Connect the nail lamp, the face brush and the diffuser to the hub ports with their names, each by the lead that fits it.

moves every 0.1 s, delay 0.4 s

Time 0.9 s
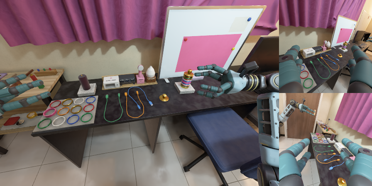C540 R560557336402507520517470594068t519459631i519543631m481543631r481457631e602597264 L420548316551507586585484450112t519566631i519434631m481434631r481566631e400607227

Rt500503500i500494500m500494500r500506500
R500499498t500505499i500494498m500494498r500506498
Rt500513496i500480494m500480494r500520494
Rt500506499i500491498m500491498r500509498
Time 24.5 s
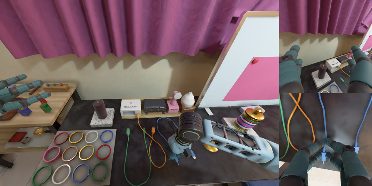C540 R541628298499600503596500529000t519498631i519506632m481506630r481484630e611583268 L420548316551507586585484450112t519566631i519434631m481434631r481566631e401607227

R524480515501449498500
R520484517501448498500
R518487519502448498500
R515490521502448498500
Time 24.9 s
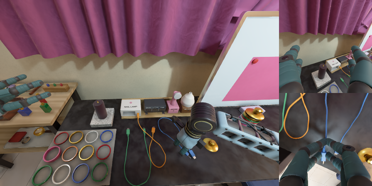C540 R550619302499600502577499563000t519498631i519506632m481506630r481484630e616576265 L420548316551507586585484450112t519566631i519434631m481434631r481566631e401607227

R513492523502448498500
R510495524501447498500
R508498525499447498500
R506501526499447498500
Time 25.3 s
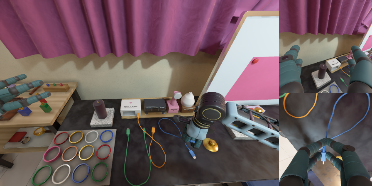C540 R556614307499600503529497596000t519498631i519506632m481506630r481484630e619570263 L420548316551507586585484450112t519566631i519434631m481434631r481566631e400607227

R504503527498448498500
R501505527498448499500
R499506528497448499500
R495510527496448500500e483501522
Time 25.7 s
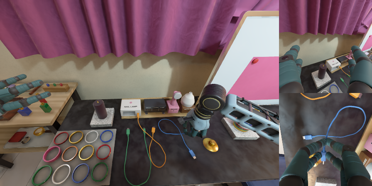C540 R560612316499600503471497596000t519498631i519506632m481506630r481484630e618569265 L420548316551507586585484450112t519566631i519434631m481434631r481566631e400607227

R492513527496448501500
R489517527496448502500
R487521529496450502500
R488525530497458502500
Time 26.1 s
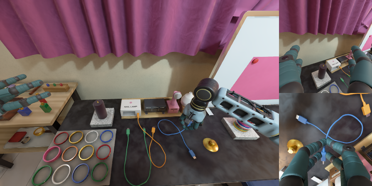C540 R560615326500600498418501557000t519498631i519506632m481506630r481484630e613570273 L420548316551507586585484451112t519566631i519434631m481434631r481566631e400607227

R491526529498469501500
R495519521500482501500
hold
hold
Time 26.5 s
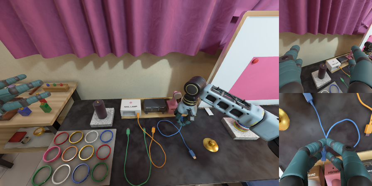C540 R557620334500600493401501510000t519498631i519506632m481506630r481484630e607571279 L420548316551507586585484451112t519566631i519434631m481434631r481566631e400607227

hold
hold
hold
R500499504500500500500
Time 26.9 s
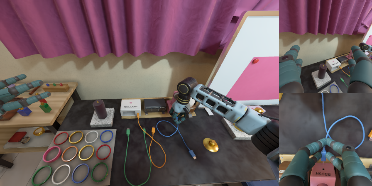C540 R555626341501600491401500489000t519498631i519506632m481506630r481484630e600573284 L420548316551507586585484450112t519566631i519434631m481434631r481566631e401607227

R500499507499499500500
R500499510
R500499509
R500500508
R500500507
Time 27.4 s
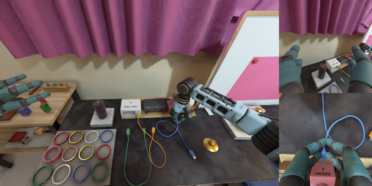C540 R555626342501600492401500489000t519498631i519506632m481506630r481484630e599573285 L420548316551507586585484450112t519566631i519434631m481434631r481566631e400607227

R499500508
R499500508
R500500509
R500500510
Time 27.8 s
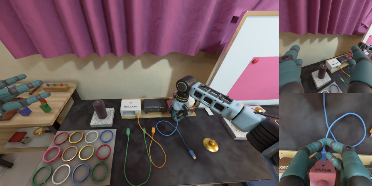C540 R555626344501600491401500488000t519498631i519506632m481506630r481484630e598573286 L420548316551507586585484450112t519566631i519434631m481434631r481566631e401607227

R500500510
R500499510
R500499510
R500500510
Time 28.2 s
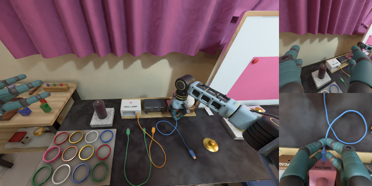C540 R555626347501600491401500488000t519498631i519506632m481506630r481484630e595572288 L420548316551507586585484450112t519566631i519434631m481434631r481566631e401607227

R500500510
R500500510
R500500509
hold
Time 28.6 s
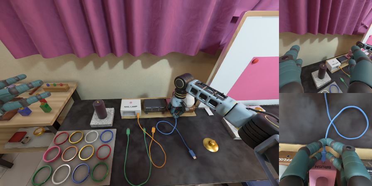C540 R554626351501600491401500488000t519498631i519506632m481506630r481484630e593572290 L420548316551507586585484450112t519566631i519434631m481434631r481566631e401607227

hold
hold
R500500502
R501500500
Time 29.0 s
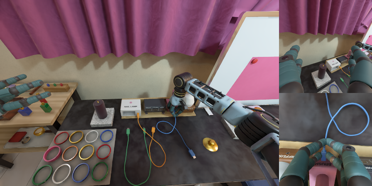C540 R554626354501600492401500488000t519498631i519506632m481506630r481485630e590572292 L420547316551507586585484450112t519566631i519434631m481434631r481566631e400607228

R501500498
R500500498
R500500498
hold
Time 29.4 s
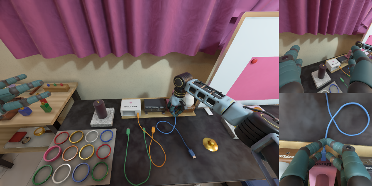C540 R554626353501600492401500488000t519498631i519506632m481506630r481484630e591572292 L420547316551507586585484450112t519566631i519434631m481434631r481566631e400607228

hold
hold
Rt500530476i500457459m500459463r500543467
Rt500514489i500474480m500476483r500529484
Rt500493499i500500496m500500498r500508498
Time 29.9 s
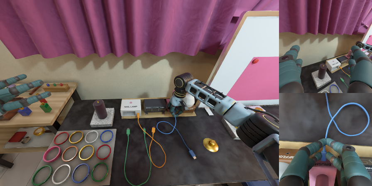C540 R554626352501600492401500488000t519498631i519506632m481506630r481484630e592572290 L420548316551507586585484450112t519566631i519434631m481434631r481566631e400607227

Rt500486501i500511500m500510501r500499501
Ri500511501m500511501r500498501
Rm500510501
Rm500505500
Rm500501500
R501493497m500498500
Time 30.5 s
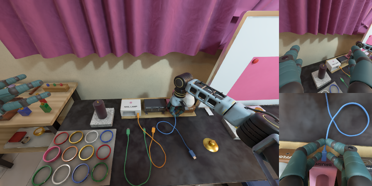C540 R554626352501600492401500488000t519492630i519508630m481511630r481484631e592572290 L420548316551507586585484450112t519566631i519434631m481434631r481566631e401607227

R500481494
R493471486500503500500t500493500i500507500m500505500r500494500
R480469476501506500500m500506500e511490496
R467476467502509500500e508496496
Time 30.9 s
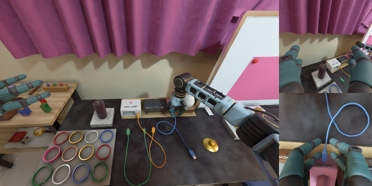C540 R554626352501600491401500488017t519483631i519517631m481519631r481483631e592572290 L420548316551507586585484450112t519566631i519434631m481434631r481566631e401607227

R457486462503512501500
R452495460502514501500
R449500460501515501500
R449504460501515500500
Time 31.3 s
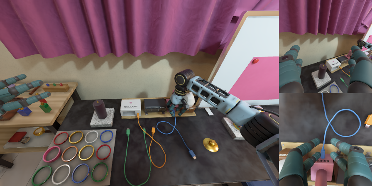C540 R552619348501600492400500491026t519479631i519521631m481521631r481479631e594570289 L420548316551507586585484450112t519566631i519434631m481434631r481566631e401607227

R449507461500514500500
R456513466500511501500
R468520475500507501500
R481521485
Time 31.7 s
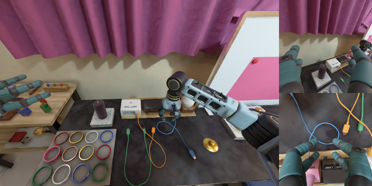C540 R537616336500600495400500505031t519477631i519524631m481523631r481477631e594572289 L420548316551507586585484450112t519566631i519434631m481434631r481566631e401607227

R492514492
hold
hold
hold
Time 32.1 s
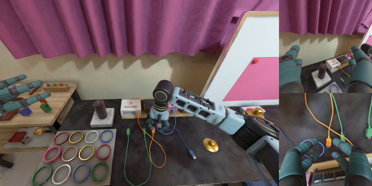C540 R523620326499600496402500518031t519477631i519524631m481523631r481477631e589576290 L420548316551507586585484450112t519566631i519434631m481434631r481566631e401607227

hold
R501506507504501499500
R502512513508502498500
R502518516511502498500
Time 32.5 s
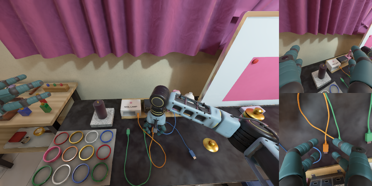C540 R520623324499600496402500519031t519477631i519524631m481523631r481477631e588578290 L420548316551507586585484450112t519566631i519434631m481434631r481566631e401607227

R502520512512501498500
R501520507
R500517502505500499500
R499512496
R499506491
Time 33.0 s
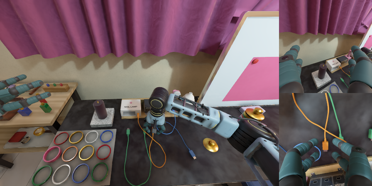C540 R520626327501600503402500521031t519477631i519524631m481523631r481477631e587579290 L420548316551507586585484450112t519566631i519434631m481434631r481566631e401607227

R499503487497500501500
R500502487493500502500e501500500
R500503490490500502500
R501504493489500502500
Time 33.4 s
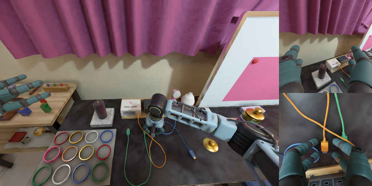C540 R520632329502599510402500521031t519477631i519524631m481523631r481477631e587581289 L420548316551507586585484450112t519566631i519434631m481434631r481566631e401607227

R501504496492500502500
hold
R500503498498500501500
Rt500506500i500494500m500495500r500504500
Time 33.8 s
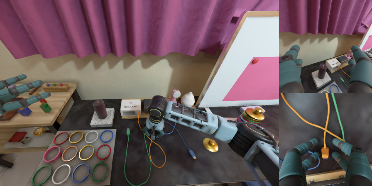C540 R520634325501600503402500521031t519477631i519524631m481523631r481477631e588581289 L420548316551507586585484450112t519566631i519434631m481434631r481566631e401607227

R500503498
Rt500506500
Rt500506500i500494500m500495500r500504500
Rt500506500i500494500m500495500r500504500
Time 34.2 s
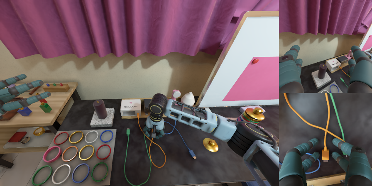C540 R520634325499600498402500521031t519477631i519524631m481523631r481477631e587581289 L420548316551507586585484450112t519566631i519434631m481434631r481566631e401607227

Rt500506500i500494500m500495500r500504500
Rt500506500i500494500m500495500r500499500
Rt500506500i500494500m500494500
Rt500506500i500494500
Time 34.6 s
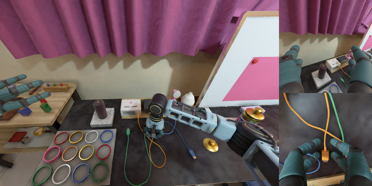C540 R520634324499600498402500521018t519484631i519518631m481520631r481479631e587581289 L420548316551507586585484450112t519566631i519434631m481434631r481566631e401607227

Rt500506500i500494500m500499500
Rt500506500i500494500
Rt500506499i500494499
Ri500492499
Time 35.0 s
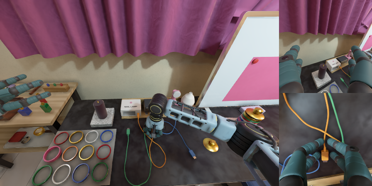C540 R520634324499600498402499521004t519491631i519511631m481518631r481480631e587581289 L420548316551507586585484450112t519566631i519434631m481434631r481566631e401607227

Rt500509495i500486493m500488496r500511497
Rt500522486i500467478m500468483r500531485
Rt500532475i500454459m500456467r500545470
Rt500534472i500452453m500456463r500545465
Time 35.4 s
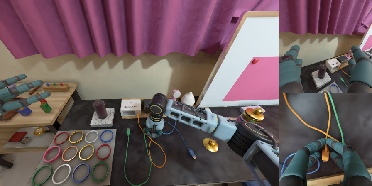C540 R520634324499600497402499521000t519496632i519509633m481518631r481479631e588581289 L420548316551507586585484450112t519566631i519434631m481434631r481566631e401607227

Rm500457463r500544466
Rt500532474
hold
R502502499
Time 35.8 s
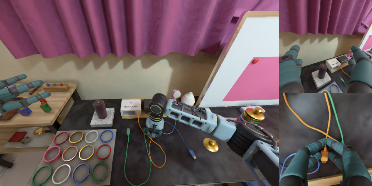C540 R520634324498600497402499521000t519498631i519507632m481512630r481484629e587581289 L420548316551507586585484450112t519566631i519434631m481434631r481566631e401607227

R502498499
R502492499
R502484499
R501478499
R501482499
Ri500453453r500543466
hold
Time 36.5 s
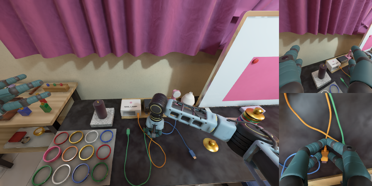C540 R520633324499600497402500521000t519499630i519507632m481512630r481485629e587581289 L420548316551507586585484450112t519566631i519434631m481434631r481566631e401607227

hold
hold
R510494507500497500500
R520488516499493500500
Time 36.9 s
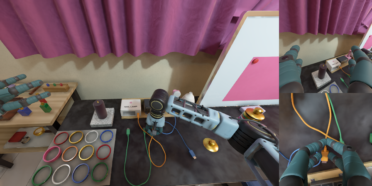C540 R520627324499600497402500521000t519499630i519507632m481512630r481485629e588579289 L420548316551507586585484450112t519566631i519434631m481434631r481566631e401607227

R532485526498486500500
R538486532497480500500
R540491536497477500500
R536498537497477500500
R526506534498483500500
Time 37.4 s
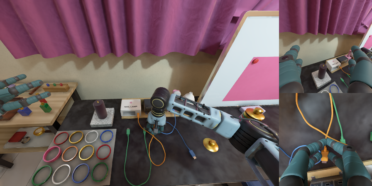C540 R522626326499600496402500518000t519499630i519507632m481512630r481485629e589578289 L420548316551507586585484450112t519566631i519434631m481434631r481566631e401607227

R514512528499490500500
R506511518
hold
hold
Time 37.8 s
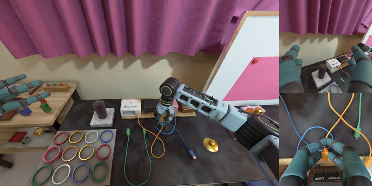C540 R536623339500600492400500492000t519499630i519507632m481512630r481485629e590573290 L420548316551507586585484450112t519566631i519434631m481434631r481566631e401607227

hold
R500500499
hold
hold
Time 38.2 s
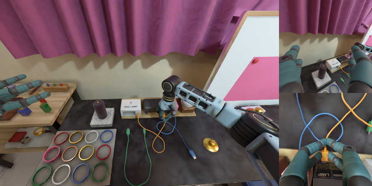C540 R538626345501600491401499486000t519499630i519507632m481512630r481485629e588573292 L420548316551507586585484450112t519566631i519434631m481434631r481566631e401607227

R500499504500499500500
R500499508499498500500
R500499511
R500500510
R500499508
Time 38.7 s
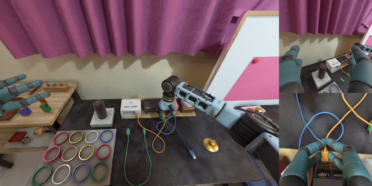C540 R538626345501600491401500486000t519499630i519507632m481512630r481485629e588573292 L420548316551507586585484450112t519566631i519434631m481434631r481566631e401607227

R500499507
R500499507
R500500507
R501500508
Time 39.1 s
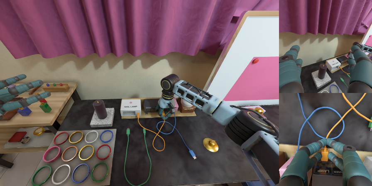C540 R538626348501599490401500485000t519499630i519507632m481512630r481485629e585572293 L420548316551507586585484450112t519566631i519434631m481434631r481566631e401607227

R500501509
R500501511
R500501511
hold
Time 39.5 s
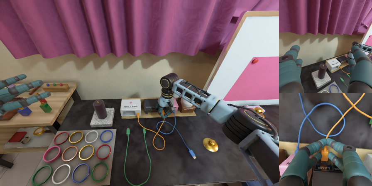C540 R538626351501599490401500485000t519499630i519507632m481512630r481485629e582572295 L420548316551507586585484450112t519566631i519434631m481434631r481566631e401607227

R500501507
hold
hold
hold
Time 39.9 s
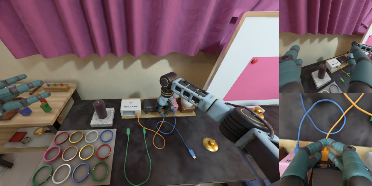C540 R538626353501599490401500485000t519499630i519507632m481512630r481485629e580572296 L420548316551507586585484450112t519566631i519434631m481434631r481566631e401607228

R501501503
R501501500
R501501498
R501500497
R501500498500499500500
hold
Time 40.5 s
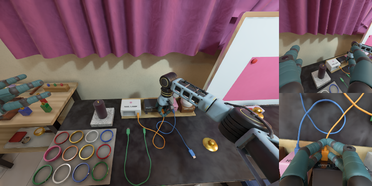C540 R538626353501599490401500485000t519499630i519507632m481512630r481485629e580572296 L420547316551507586585484450112t519566631i519434631m481434631r481566631e401607228

hold
hold
hold
Rt500528477i500456459m500460468r500540470
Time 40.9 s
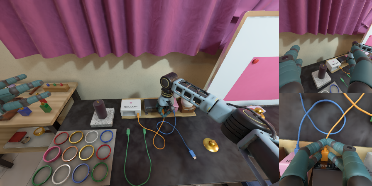C540 R538626352501600490401500485000t519499630i519507632m481512630r481485629e581572295 L420548316551507586585484450112t519566631i519434631m481434631r481566631e401607227

Rt500512491i500473481m500475486r500526487
Rt500490500i500501497m500498499r500505499
Rt500483501i500512499m500507501r500496501
Rt500485501i500513500m500508501r500496501
Rm500508501r500496501
R500500499m500504501
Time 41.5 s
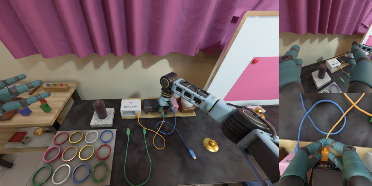C540 R538626352501600490401500484000t519497630i519506631m481512630r481484630e582572294 L420548316551507586585484450112t519566631i519434631m481434631r481566631e401607227

Rm500501500
R501492496500502500500m500499500r500500501
R502479492500505499500
R506471485502515499500r500501500e519490496
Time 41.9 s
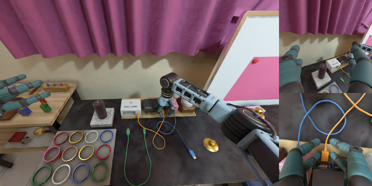C540 R538626352501600490401500484021t519481631i519518631m481520631r481481631e582572294 L420548316551507586585484450112t519566631i519434631m481434631r481566631e401607227

R510472477503528498500
R514479472505540498500t500496500i500504500m500504500r500496499
R515486470505546498500r500496500
R516492471505549499500m500503500
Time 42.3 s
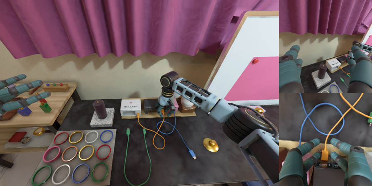C540 R538621350502600491401501490022t519480631i519519631m481520631r481480632e584570294 L420548316551507586585484450112t519566631i519434631m481434631r481566631e401607227

R515496472504550500500
R515498473504550500500
R514500475504550501500
R513501476503550501500e522505480
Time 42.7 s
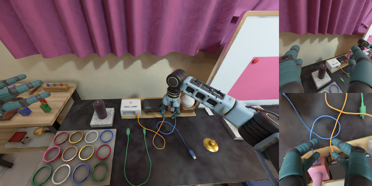C540 R542616342501600496404502529029t519477631i519522631m481523631r481478631e592570290 L420548316551507586585484450112t519566631i519434631m481434631r481566631e401607227

R512501476502550502500e520503481
R512501477501550502500
R513501477501550502500
R513501477500550502500
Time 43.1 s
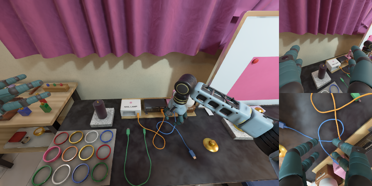C540 R546615334500600502435499576030t519476631i519523631m481523631r481477631e602573283 L420548316551507586585484450112t519566631i519434631m481434631r481566631e401607227

R513501477500550502500
R513501477499549502500
R513501477499549502500
R513501476498550502500
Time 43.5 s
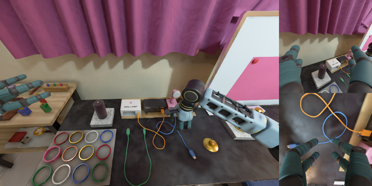C540 R550616326499600504487496599030t519476631i519523631m481523631r481477631e608574277 L420548316551507586585484450112t519566631i519434631m481434631r481566631e401607227

R514502474498550502500e515497479
R515503472498550502500e517494476
R516505469498550502500e519491472
R516510470498544502500
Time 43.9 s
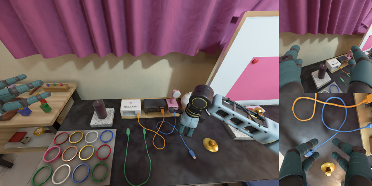C540 R554616319499600504542496591030t519476631i519523631m481523631r481477631e613575270 L420548316551507586585484450112t519566631i519434631m481434631r481566631e401607227

R514518474499535501500
R510520481499523501500
R505514489500512500500
R502506495
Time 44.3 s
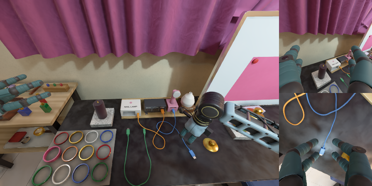C540 R559618310499600503584499554030t519476631i519523631m481523631r481477631e618574262 L420548316551507586585484450112t519566631i519434631m481434631r481566631e401607227

hold
hold
R500511500
R500521501
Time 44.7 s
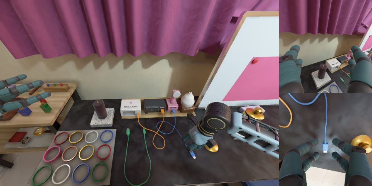C540 R562623304499600503595500530030t519476631i519523631m481523631r481477631e622572255 L420548316551507586585484450112t519566631i519434631m481434631r481566631e400607227

R499526501
R500524501500501500500
R500520500
R500515500
R500509500
